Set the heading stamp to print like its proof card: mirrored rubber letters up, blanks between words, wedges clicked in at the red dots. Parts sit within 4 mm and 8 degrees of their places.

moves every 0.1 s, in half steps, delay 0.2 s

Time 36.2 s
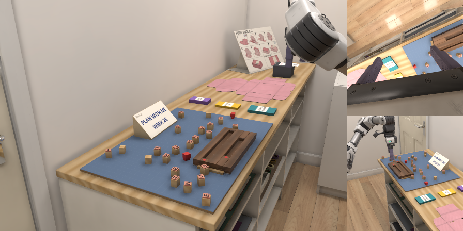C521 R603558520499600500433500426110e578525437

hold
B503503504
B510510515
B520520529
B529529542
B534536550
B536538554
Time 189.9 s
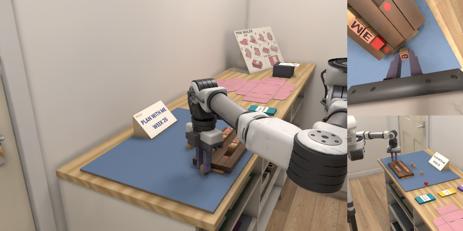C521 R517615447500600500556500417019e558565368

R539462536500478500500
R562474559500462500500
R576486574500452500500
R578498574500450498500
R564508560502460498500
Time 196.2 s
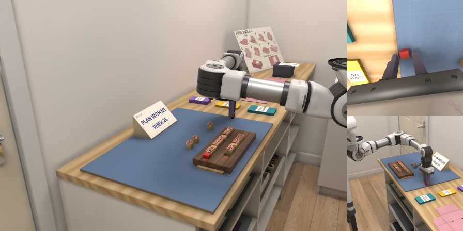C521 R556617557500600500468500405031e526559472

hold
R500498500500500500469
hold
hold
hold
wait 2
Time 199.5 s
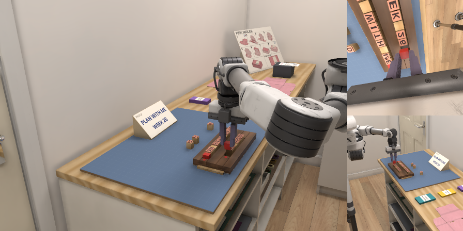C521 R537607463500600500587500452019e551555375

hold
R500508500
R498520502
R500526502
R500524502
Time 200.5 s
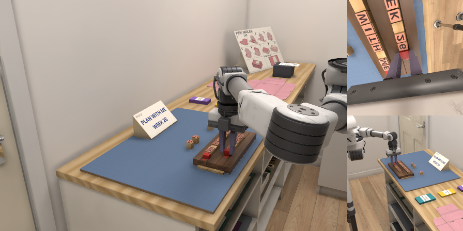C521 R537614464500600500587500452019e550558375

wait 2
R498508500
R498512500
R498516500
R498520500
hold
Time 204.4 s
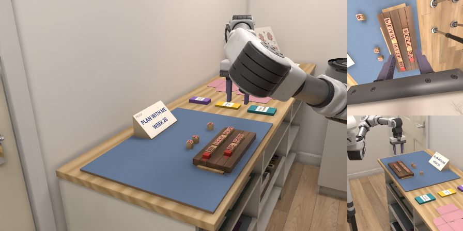C521 R548580488499600500588500452046e538534400

hold
hold
hold
hold
hold
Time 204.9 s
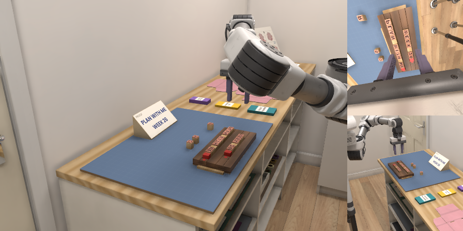C521 R548581488500600500588500452046e538534400

hold
hold
hold
hold
hold
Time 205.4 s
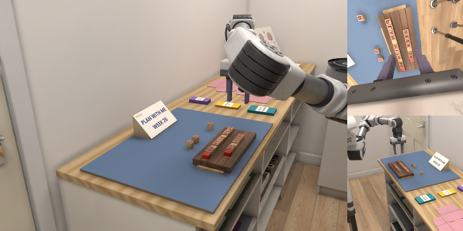C521 R548581488500600500588500452046e538534400

done
